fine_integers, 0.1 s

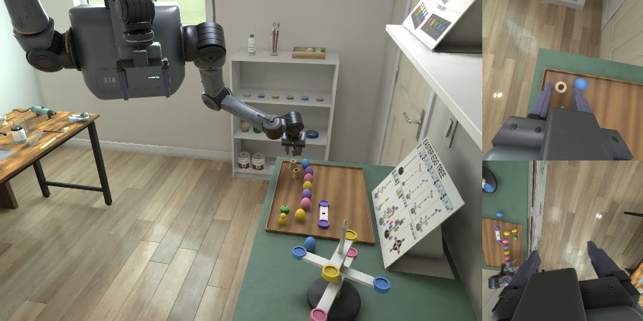R 316 55 522, 0 0 -100, 0 -100 0, 94. L -76 595 100, -48 20 -85, 39 92 0, 41. Base. Camera 1252 144 816, -87 14 -48, 17 99 -1
31557,5525,52219,31413,11,-1,9400,-7606,59535,10018,-5170,-25442,-1440,4145,0,0,0

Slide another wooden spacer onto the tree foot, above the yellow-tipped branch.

31565,5535,52229,31413,6,0,9400,-7909,59612,9916,-5022,-25438,-1369,4145,7,-4,1
